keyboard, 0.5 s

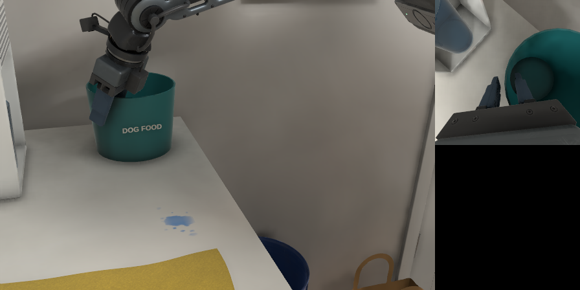R -198 321 850, -37 90 23, 38 -8 92, 33. Camera 1219, 1 41 91, 100 -2 0

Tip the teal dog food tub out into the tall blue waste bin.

> d13 r35 s9 z40
